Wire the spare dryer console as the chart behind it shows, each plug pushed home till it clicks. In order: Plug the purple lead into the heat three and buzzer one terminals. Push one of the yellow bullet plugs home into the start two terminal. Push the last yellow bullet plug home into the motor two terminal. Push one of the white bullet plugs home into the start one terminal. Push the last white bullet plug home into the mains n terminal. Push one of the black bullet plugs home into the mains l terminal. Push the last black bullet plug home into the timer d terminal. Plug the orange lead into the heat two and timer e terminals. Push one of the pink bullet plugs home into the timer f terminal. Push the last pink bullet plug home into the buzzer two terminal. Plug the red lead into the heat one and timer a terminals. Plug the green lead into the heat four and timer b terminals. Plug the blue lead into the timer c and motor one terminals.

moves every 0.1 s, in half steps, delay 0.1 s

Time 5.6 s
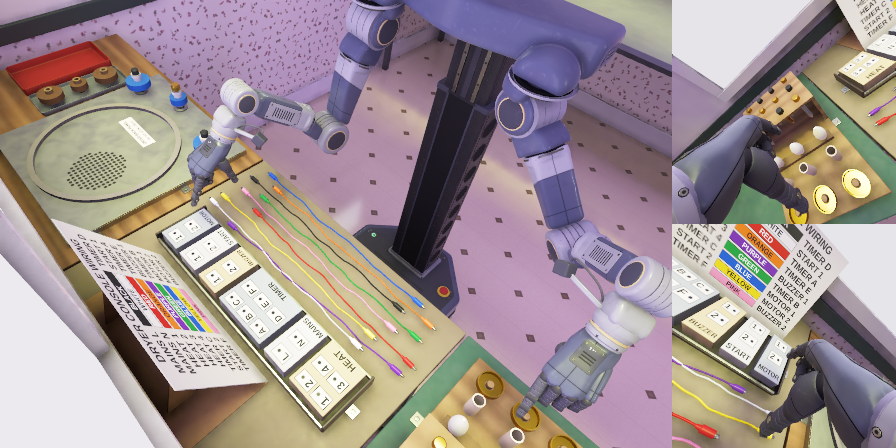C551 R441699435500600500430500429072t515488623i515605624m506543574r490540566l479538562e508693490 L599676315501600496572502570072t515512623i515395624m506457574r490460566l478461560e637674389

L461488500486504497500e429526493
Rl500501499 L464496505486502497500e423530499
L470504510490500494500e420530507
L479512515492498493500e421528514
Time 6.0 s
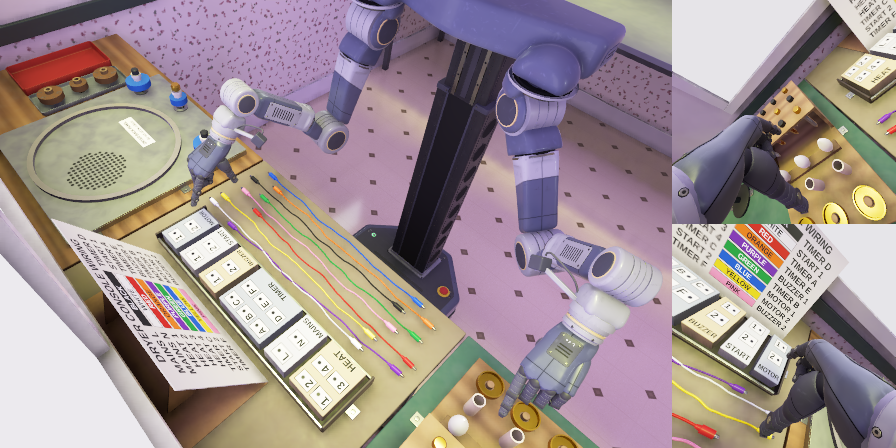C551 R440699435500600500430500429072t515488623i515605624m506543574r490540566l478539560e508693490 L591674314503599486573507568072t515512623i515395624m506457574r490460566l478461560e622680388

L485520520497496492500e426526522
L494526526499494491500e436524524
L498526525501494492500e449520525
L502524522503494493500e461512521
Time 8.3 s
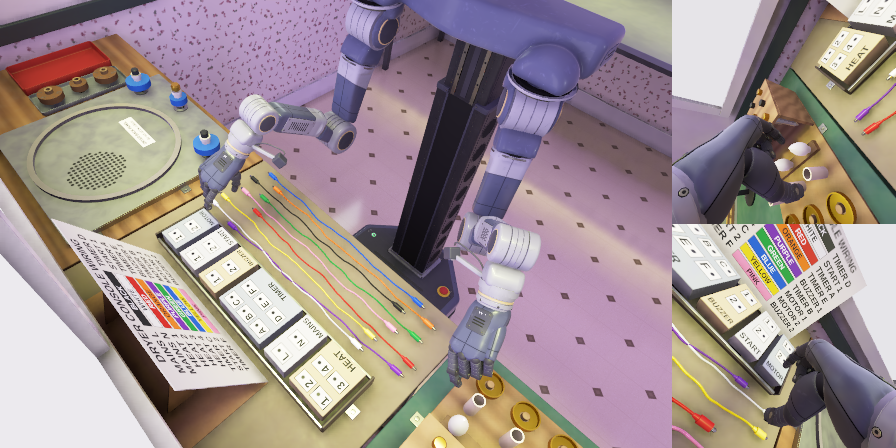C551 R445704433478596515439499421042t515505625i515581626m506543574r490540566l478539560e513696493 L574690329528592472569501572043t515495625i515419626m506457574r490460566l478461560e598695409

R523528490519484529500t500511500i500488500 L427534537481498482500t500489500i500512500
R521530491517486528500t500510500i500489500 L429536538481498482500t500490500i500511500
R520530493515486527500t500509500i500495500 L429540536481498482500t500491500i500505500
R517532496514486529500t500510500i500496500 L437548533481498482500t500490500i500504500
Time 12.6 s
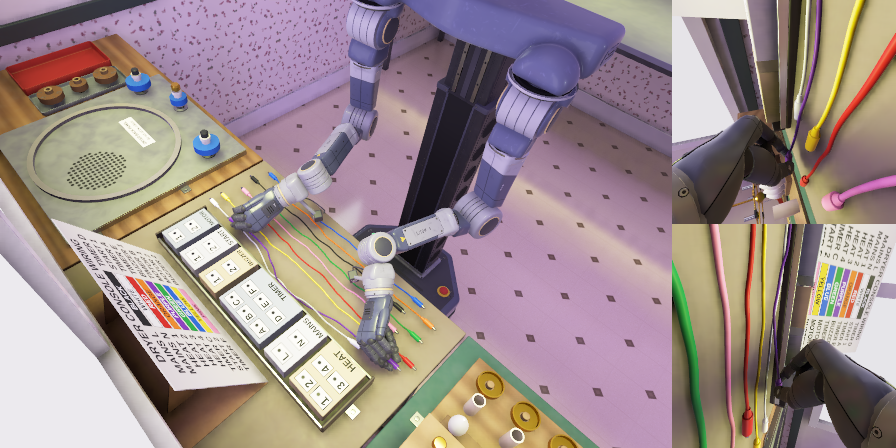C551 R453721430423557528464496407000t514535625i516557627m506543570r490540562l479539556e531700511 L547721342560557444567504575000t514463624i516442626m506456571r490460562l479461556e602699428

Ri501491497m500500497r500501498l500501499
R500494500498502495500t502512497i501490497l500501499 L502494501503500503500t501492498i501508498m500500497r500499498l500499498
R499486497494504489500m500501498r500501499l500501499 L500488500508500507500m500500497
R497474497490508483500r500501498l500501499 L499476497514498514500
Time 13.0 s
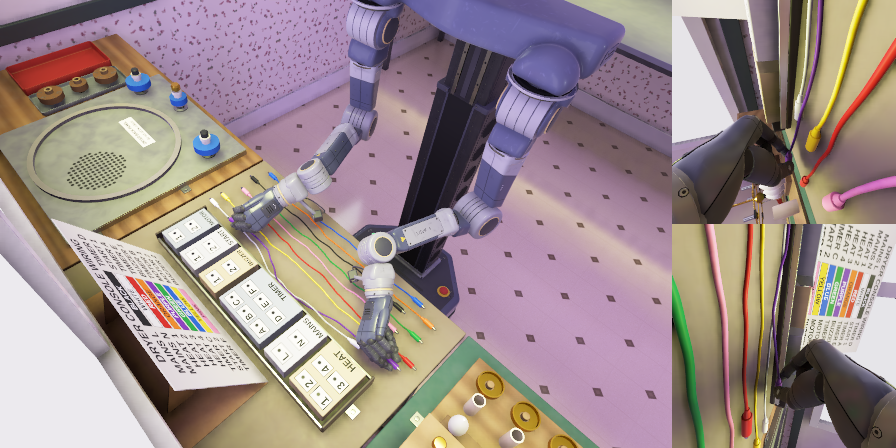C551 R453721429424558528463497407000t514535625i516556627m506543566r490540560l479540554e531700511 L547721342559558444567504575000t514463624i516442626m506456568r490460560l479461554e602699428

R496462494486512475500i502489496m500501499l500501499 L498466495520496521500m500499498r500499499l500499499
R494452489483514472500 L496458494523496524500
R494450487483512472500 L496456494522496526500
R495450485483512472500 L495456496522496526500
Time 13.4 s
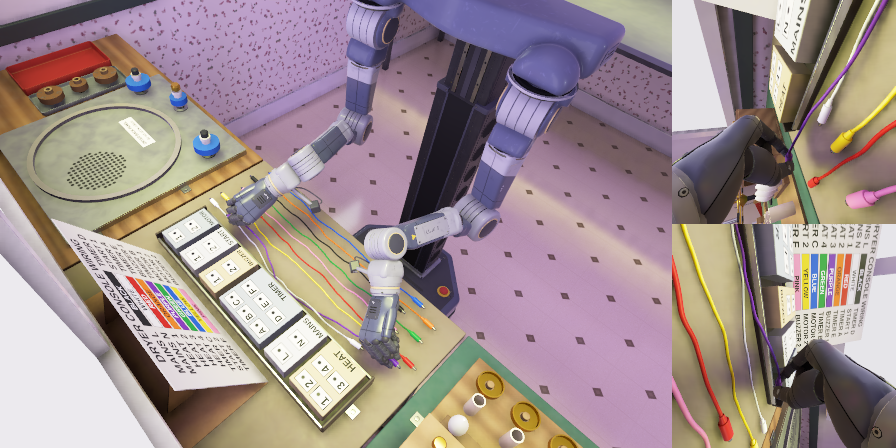C551 R452714428437573527455494411001t514535626i516556626m506545565r490541558l478541553e526699505 L546715341551573455564502576000t514463625i516442626m506455565r490458558l478459553e599699425

R494452483481512471500 L493456495522498526500
R493456480479512472500 L490456492522498526500
R492458477478512474500 L488458491522496526500
R491460473480512475500 L485462490522496526500
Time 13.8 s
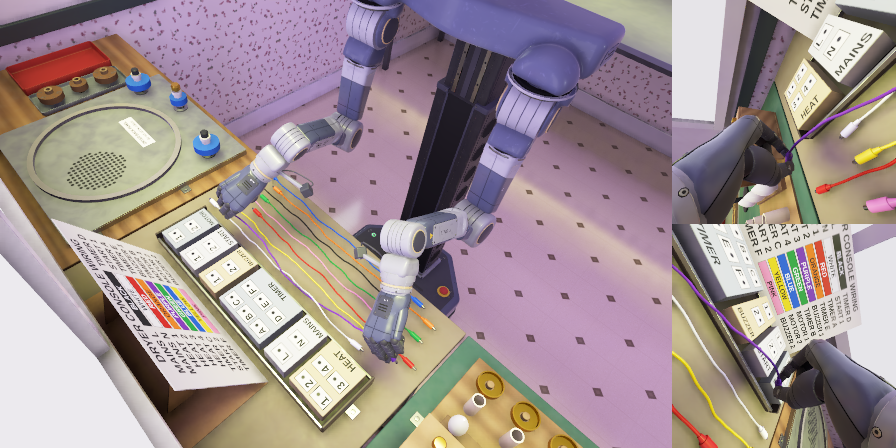C551 R451704423457588520446492416001t514535626i517556626m506545565r490541558l478541553e518697495 L543706340535588470562502578000t514463625i516442626m506455565r490458558l478459552e595697418

R490464470480512475500 L483464489522496526500
R492468467477512476500 L479466487522496526500
R493470465476512475500 L477470487522496526500
R491474464475512477500 L476472486519496527500
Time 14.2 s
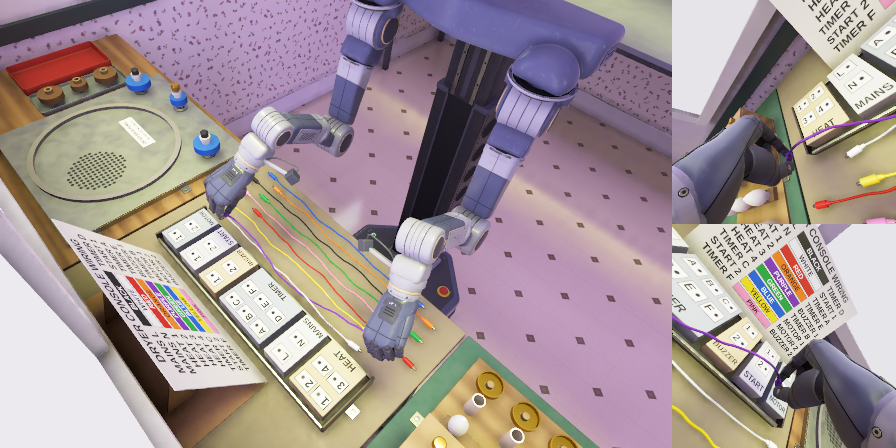C551 R450696415477597507437491423001t514535626i517556626m506545565r490541558l478541553e511693486 L538698338517598486560501580000t514463625i516442626m506455565r490458558l478459552e589693410

R491480464474512479500 L474476485519496527500
R491484462474510479500 L472480484519496527500
R490484461474510479500t502513496i501490497m500500499r500501499l500500499 L470482484519494527500
R490486461473510481500 L470486484519494527500
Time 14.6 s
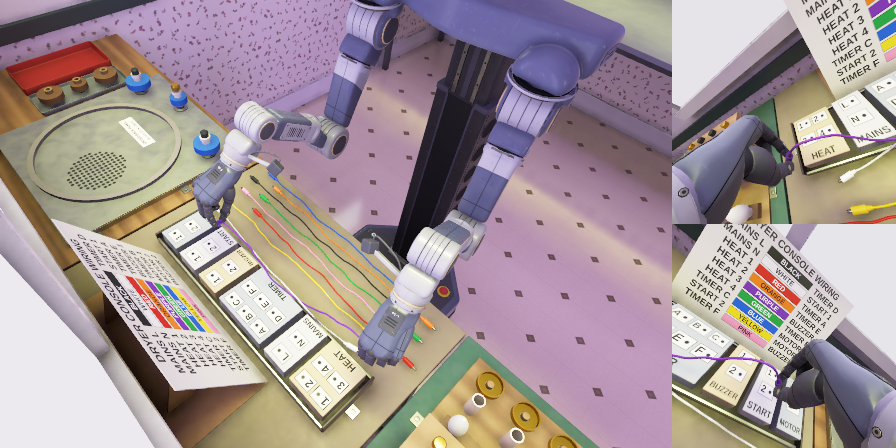C551 R448692406494599489428489431001t514535626i517556626m506545565r490541558l478541553e507690480 L531693335497600502557500582000t514463625i516442626m506455565r490458558l478459552e585689404

R490486461473510481500 L467490485519496527500
R490490461473512483500 L469498485519496529500
R492496460471510482500 L470506484519494529500
R493508463470510484500 L477520487519494529500
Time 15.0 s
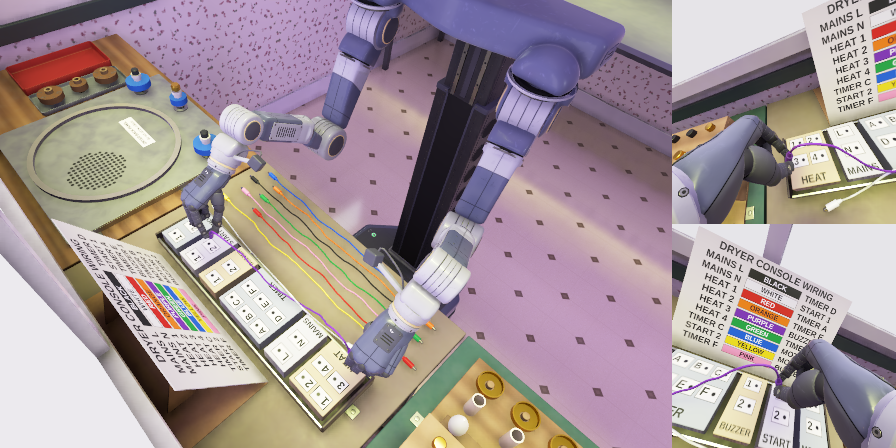C551 R446689396508595469421487440000t514536625i516557627m506545564r490542557l478541552e506687477 L523691331476595517554499584000t514463625i516442626m506455565r490458558l478459552e582686400

R493524469469510485500 L484530491517496528500
R497538481475508488500i502488496 L493538495514496525500t500491497i502509497m500500499r499499499
R498544495480508490500 L499542497511496520500t500492497
R500544500487504495500 L502540501508498512500
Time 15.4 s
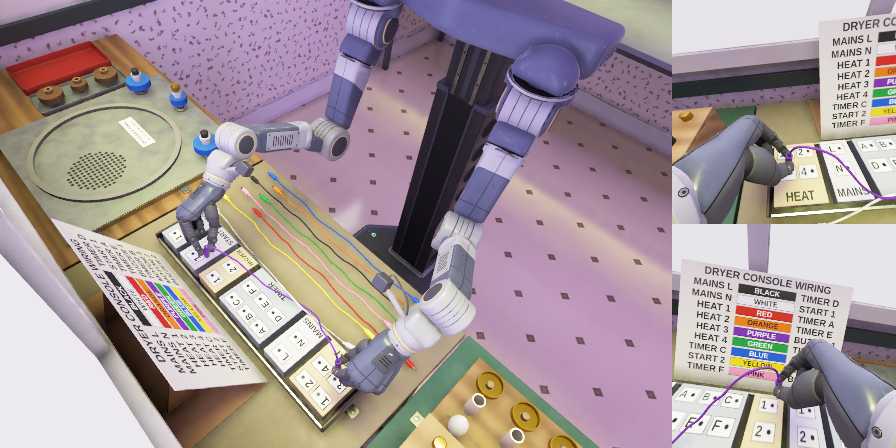C551 R445694388516585449416485449000t514536625i516557627m506545564r490542557l478541552e509689478 L518698329456585528551498586000t514463625i516442626m506455565r490458558l478459552e582687401

R502542501494502498500i502489497 L501536503i501508497
R501536503 L501530503
R501528503 L501524503
R501520503 L501516503
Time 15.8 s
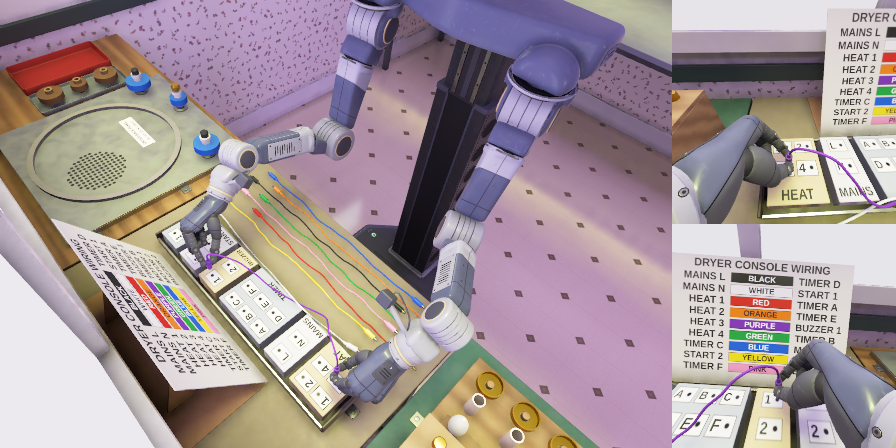C551 R445703387517581444414484452000t514535625i516557627m506545564r490542557l478541552e512692481 L518706329451582531551498586000t513464624i516442626m506455564r490458557l478459552e584689404

R501510503 L501508503
R502504501 L501502503
L499500502
hold
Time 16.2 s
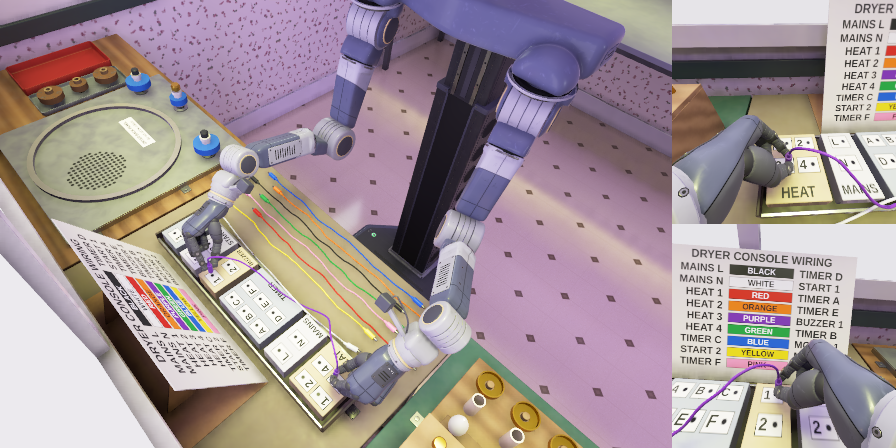C551 R445706387517581444414484452000t514535625i517557627m506545564r490542557l478541552e512692482 L518708329451582531551498586000t513464624i516442626m506455564r490458557l478459552e584690405

hold
hold
Lt502491498
R499498502t503513496i501488496 L502498501i501509497
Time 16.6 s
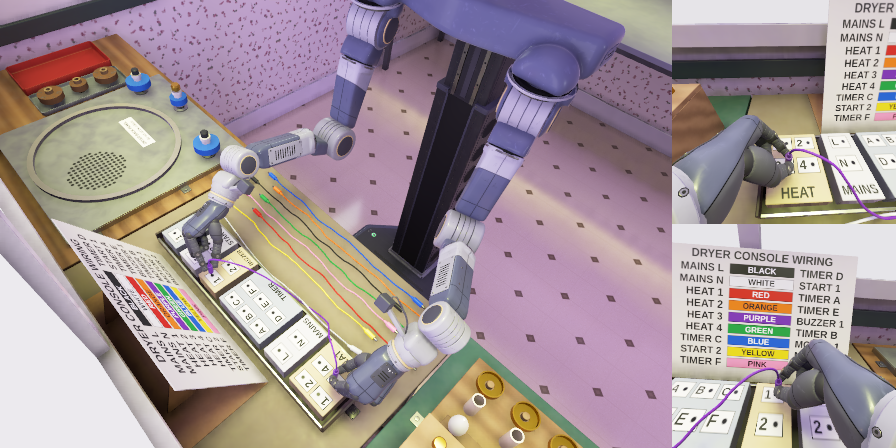C551 R445707387517581444414484452000t514535625i517557627m506545564r490542557l478541552e512692482 L518709329451582531551498586000t513464624i516442626m506455564r490458557l478459552e584690405

R499498502499498497500t504514496i502487496m500500499 L502498501504500500500t503489497l500500499
R499500502500498494500r499501499 L501500498507500499500m500500499r500499499
R499504502l500501499 L501504498505500498500i501510497l500499499
R499506502i501487495 L502506501
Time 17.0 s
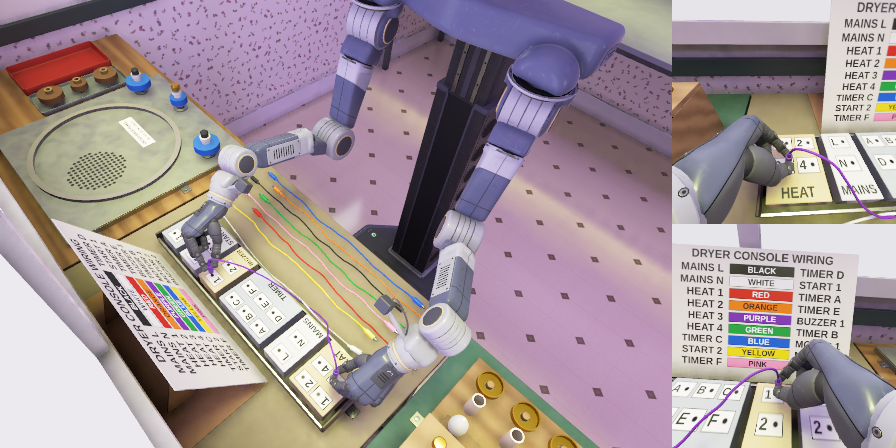C551 R445707387519581444414486451000t514535625i517556627m506545564r490542557l478541552e512692482 L518709329452581533551495586000t514463624i516442626m506455564r490457557l478459552e584689403

R501506503 L501504503m500500499r500500499
R501506503 L501506503
R501506503 L499506502
R501506503 L501506503
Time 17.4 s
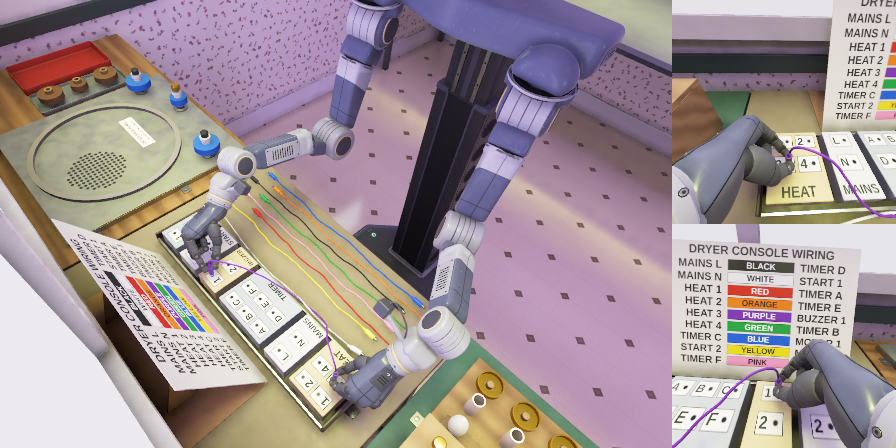C551 R445708387519581444414487451000t515535626i516556626m506545563r490543556l478542551e512692482 L518710329452581534551494586000t515463624i516442626m506455563r490457556l478458551e584689403

R501508503 L501508503t500487496i502512496
R502512501t501516495m500500499 L501512503t500485495i502514495
R502514501t501518494i502485495 L501514503t501483494i503516494
R502514501t501520493i503483494 L500516504t500482493i503518493
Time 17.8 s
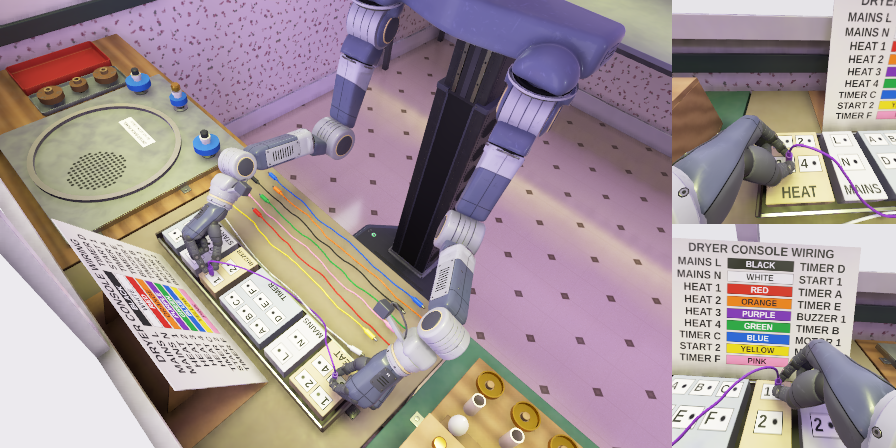C551 R445709387519581444414486451000t516535626i516556626m506545563r490543556l478542551e512692482 L518711329452581534551495586000t515463624i516442626m506455563r490457556l478458551e584689403

R502512501501500498500t501521492i504480492 Lt501480492i504520492
Rt500517494i503482494 L500514504503500499500t500483494i503517494
R500508500t500506498i500493498 L499510504t500494498i500507498
R500502500t499499500i496500499 L499504504t500501500i497499500
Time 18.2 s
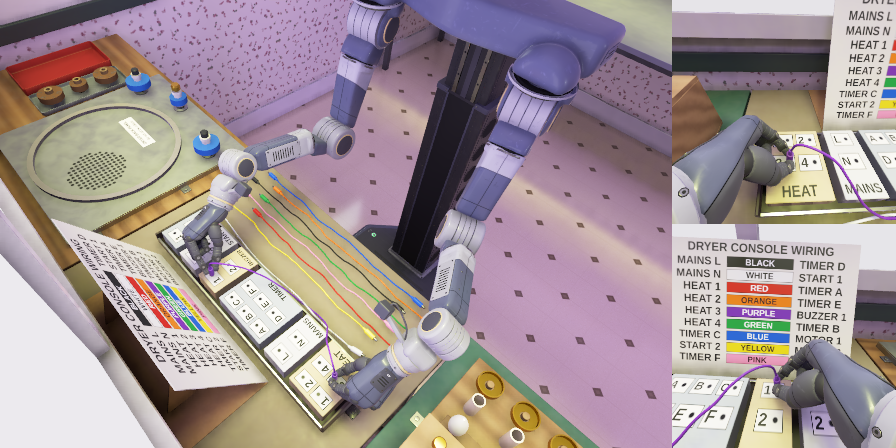C551 R445710388520580444414487451000t517537625i520557627m506545563r490543556l478542551e512692482 L518712329451581534551494586000t515462624i520442626m506455563r490457556l478458551e584689403

R500498500t500497500i499502499 L499502504t500503500i498498499
R502496501t500496500i499503499 L500498504t500504500i499497499
R502490501t500495500i499504500 L500490504t500504500i499496500
R502488501t499493500i498507500m500501503r500500503l500500502 L501484503t500505500i499496500m500500502r500500503l500500502
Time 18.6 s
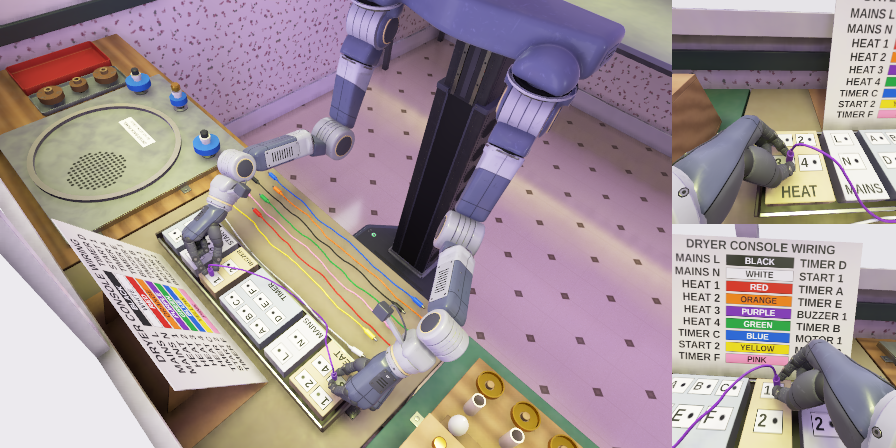C551 R445710387520581444414487451003t516534625i516559626m506545563r490543556l478542551e512692482 L518712329452581534551493586003t515465624i516440625m506455563r490457556l478458551e584689403

R503486499t499496500i499504500m500499504r500498506l501498505 L499478502t500503500m500501507r500500504l501502505
R503484499t499499499m500499508r500499504l501497505 L499476502i500499500m500501505r500501504l501503505
R502486501i500500499m500499505r501497504l501498505 L499480502m500501507r500503506l501502505
R500490500i500499499r500499504l500500502 L499486502i500501500m500500505l500500503
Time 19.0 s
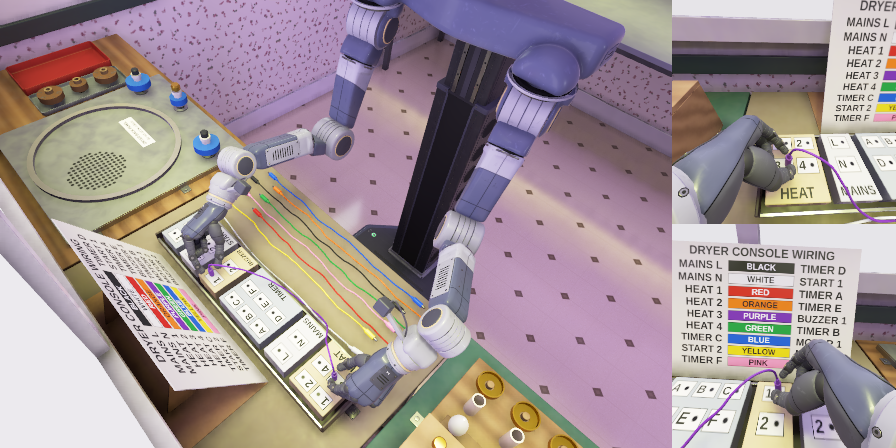C551 R445707387520581444414487451010t516529625i515564626m506544567r490541561l478540555e511692482 L518708329452581534551494586008t515469624i515436626m506456568r490457560l478460555e583689403

Rm500500502r500498503l500500502 L499492502m500500505l500500502
Rm500500502r500500502l500500502 Lr500500502l500500502
Rt500501500m500500502r500500502 L502498501m500500502r500500502
Rm500500502
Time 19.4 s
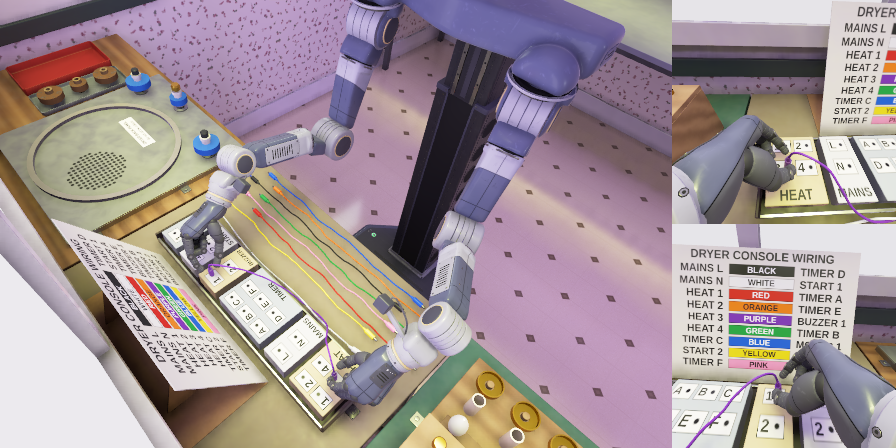C551 R445706387520581444414487451008t515530624i515563625m506543571r490540565l478539559e511691481 L517706329452581534551494586008t515469624i515437626m507456573r490460565l478461559e583688402

Rm500500502
Rm500500502
R502498501t499504500i500496500m500500502 L499500502t500496500i500506500
R503498499 L496502500
R503500497t500504500i501496500 L495502502t500496500i501506500
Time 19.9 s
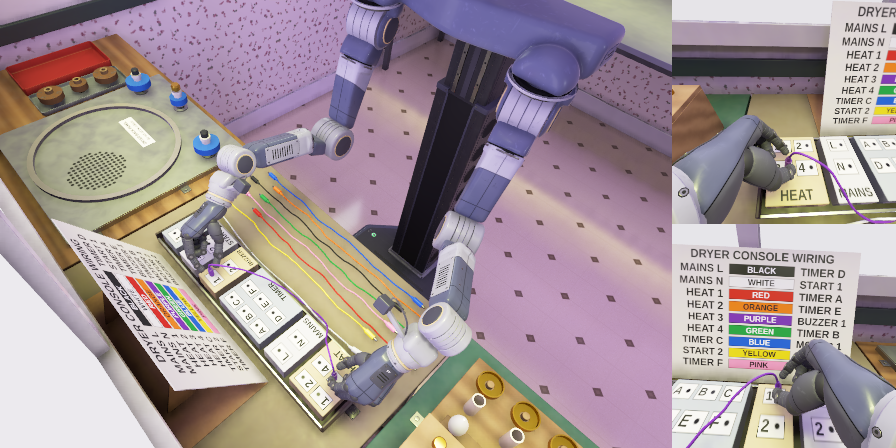C551 R445706386520581444414487451005t515532624i515562625m507543574r490540566l478540559e511691481 L517706329452581534551493586005t515468624i515439626m507456574r490460566l478460559e583688402

Rt500504500i501495500 L497500501t500496500i501507500
Rt500504500 Lt500496500i501506500
Rt500499500i500496500 Lt500496500i501506499
Ri500495500 Lt501497499i501505498
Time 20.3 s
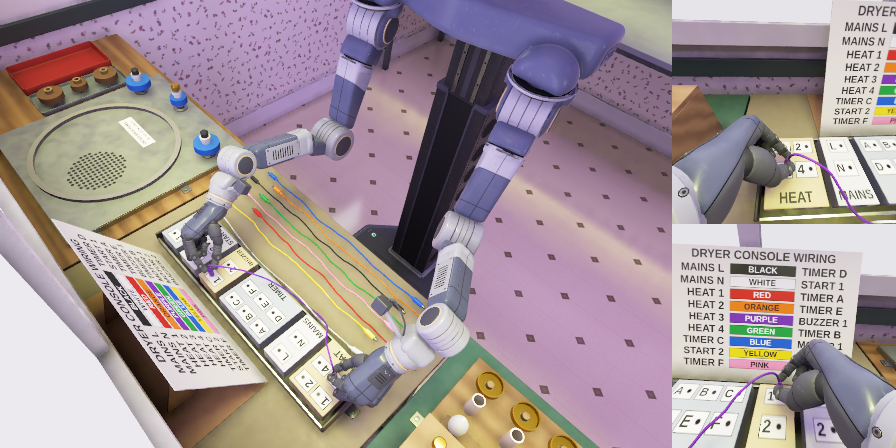C551 R445706386520581444414487451000t515536624i516557626m506543574r490540566l478540559e511691481 L517707329452581534551494586000t515464625i516445627m507456574r490460566l478460559e583688402

R500500500t500503499i500498499 L501500503t501494498i501507497m500500497r500500497l501500498
Rt501508498i501495498m500500498r500501498l501500499
Rt501507498i501497498m500500497r500500497l501500497 Lt500492498i501508498m500500497r500500497l501500497
R501500503t500506499 Lm500500497r500500497
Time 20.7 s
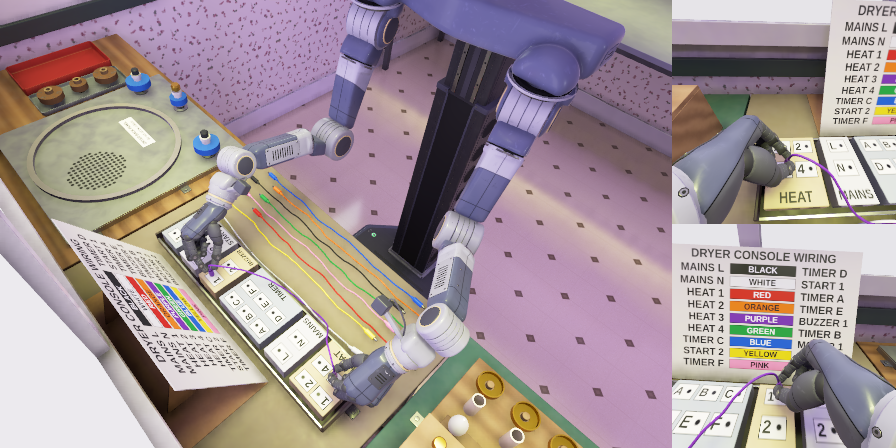C551 R445706386520581444414487451000t515536624i516555625m506543573r490540565l479540559e511691481 L517707329452581534551494586000t515464624i516446626m507456572r490460564l479460558e583688402

Ri501496499m500500497r500500497 Lm500500497r500500497l500500498
Rt500505499m500500497r500500497l500500498 Li501509497m500500497l500500498
R500500504t500506498i500495498m500500497l500500498 L501502503
R499502508i501494498m500500497r500501498l500501498 L503502503m500500497r500499498l500499498
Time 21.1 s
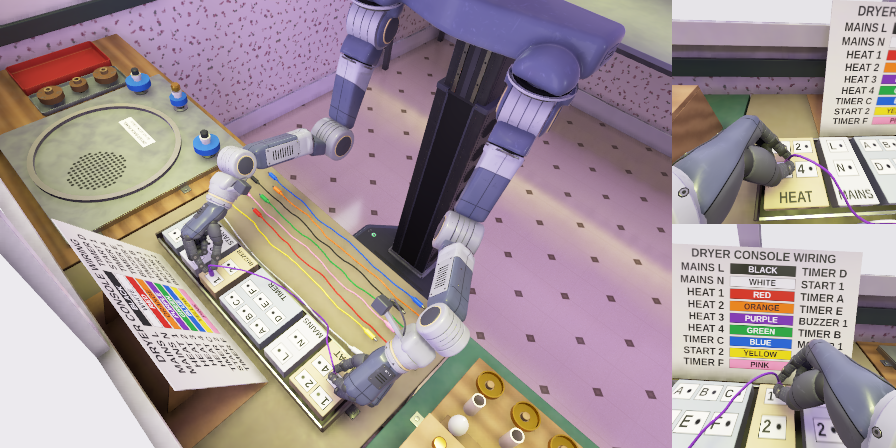C551 R445706386520581444414487451000t516537624i517556625m507544570r490540561l479540556e511691481 L517707329452581534551494586000t515464625i516447626m507456568r490460561l479460555e583688402

R499506508t500506498m500500497r500501498l500501498 L505506504
R500512506t500507498i501493498 L506512502t501490497i502510496r500499498l500499498
R500518504t500508498i501492498m500501498r500501498l500501498 L504518501t501489497i502511496m500499498r500499498l500499498
R501524503t499509497i501491497m500501498r500501498 L503524503t501487496i502512496m500499498
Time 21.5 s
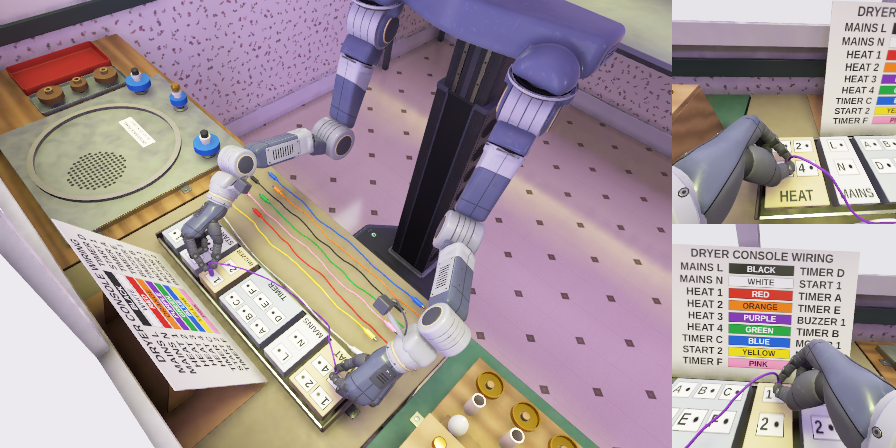C551 R445707387519580443414486451000t517538624i517555625m507544566r490541559l478541553e511692482 L517707329451581534551495586000t515464625i517448626m507456566r490459559l478459553e583688402

R502528501t498506498i501493497 L500530504501500498500t501486495i502513495m500499498r500499498l500499498
R502530501i501492497m499500500r500501500l501500500 L500534504
R502532501m500500501r500500501l501499501 L502534505m500500499r500499499
Lr500499499
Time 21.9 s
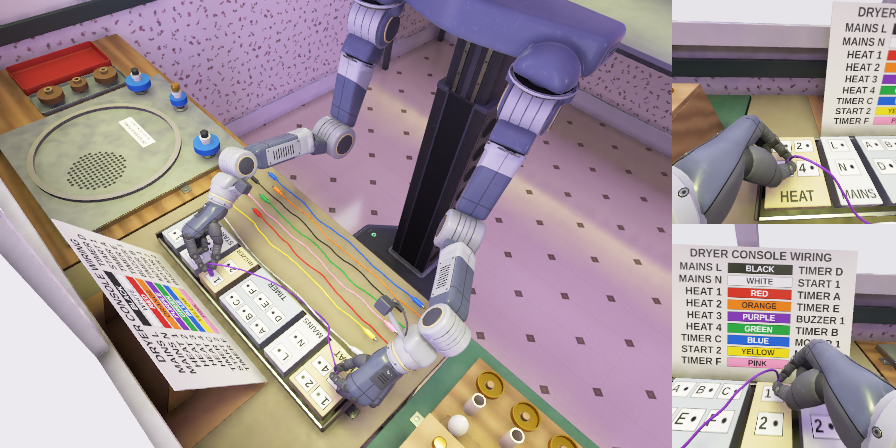C551 R445708387519579442414485452000t519540623i516557626m506545565r490542558l479541552e512692482 L517708329450580533550496586000t517465625i517449625m507455564r490458557l478458551e583688403

L500526504
hold
hold
R504520501 L500518504
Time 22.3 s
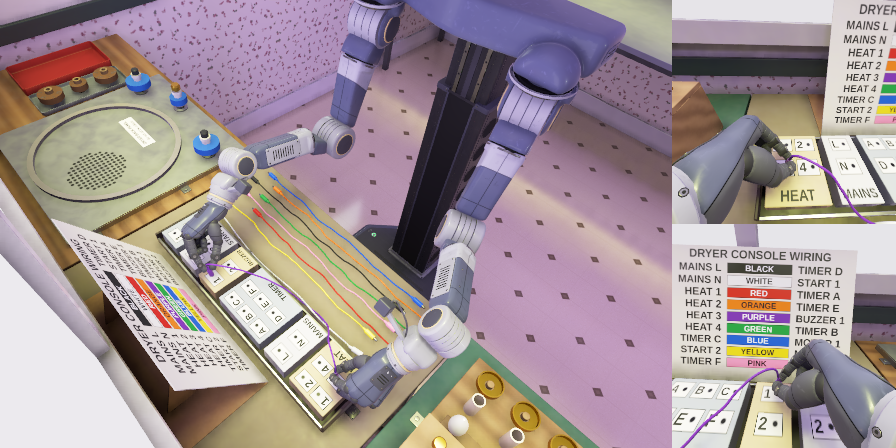C551 R445708387519579442414485452000t520540623i516557626m507545566r490542559l479540553e512692482 L517709328450580533550496586000t517465625i517449625m507455563r490458556l478458551e583688403

R504514501503500499500 L500512504501500498500
R504508501500500500500 L501508503500500500500
R504502501500500500500t497504499i501494498m500500501r500500501l500500501 L501502503500500500500t499486496r499499500
R504502501t499501500i500498500r500500501l500500501 Lt499490497i500507497m500500502r500500502l500501501
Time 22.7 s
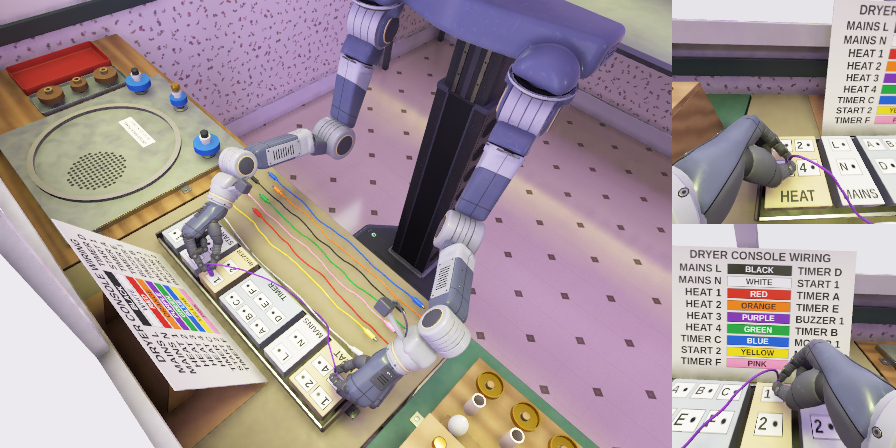C551 R445708387519579442414485452000t519539623i516557626m507545566r490542559l479540553e512692483 L517708328450580533550496586000t517465625i517449625m507455563r490458556l478458551e583689403

Rt501500500i500501500m500500499r500500499l500500499 Lt499498499i499496500m500501507r500502506l501502505
Rt501498500i500502500m500500499r500500499l500500499 Lt499504500i498489500m500500508l501502507
Rt500497500i500503500 Lt499505500i499488500r500502508l501502506
Rt500495500i500504500 Lt499505500i499489500m500500502l500501504
